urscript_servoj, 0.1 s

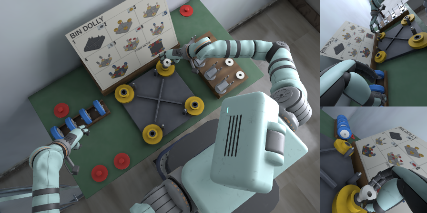R joints 43 52 -47 111 60 -50 31, 501 -106 92, 19 18 -97, 69 68 26, 29, tips 13 16 105, 20 58 105, 5 58 105. L joints -5 94 6 115 132 -62 -23, 384 363 190, 0 -1 -100, -57 82 0, 36, tips 13 -15 104, 20 -64 105, 6 -63 105. Torso joints 260. Base. Camera 125 196 1089, 22 -15 -96, -57 -82 0
servoj([0.7422, 0.9074, -0.8220, 1.9348, 1.0490, -0.8697, 0.5438]) # right
rq_move(162) # right
set_thumb([0.013, 0.016, 0.105]) # right
set_index([0.020, 0.058, 0.105]) # right
set_middle([0.005, 0.058, 0.105]) # right
servoj([-0.0828, 1.6478, 0.1001, 2.0132, 2.2970, -1.0772, -0.4004]) # left
rq_move(142) # left
set_thumb([0.013, -0.015, 0.104]) # left
set_index([0.020, -0.064, 0.105]) # left
set_middle([0.006, -0.063, 0.105]) # left
set_torso([0.260])
set_base([0.000, 0.000, 0.0000])

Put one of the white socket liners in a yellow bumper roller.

servoj([0.7602, 0.9111, -0.8354, 1.9319, 1.0747, -0.9033, 0.5543]) # right
rq_move(209) # right
set_thumb([0.015, 0.040, 0.098]) # right
set_index([0.019, 0.046, 0.102]) # right
set_middle([0.005, 0.047, 0.102]) # right
servoj([-0.0817, 1.6477, 0.0989, 2.0129, 2.2970, -1.0773, -0.4004]) # left
rq_move(141) # left
set_index([0.020, -0.063, 0.105]) # left
set_middle([0.006, -0.064, 0.105]) # left
set_base([0.000, 0.000, 0.0003])
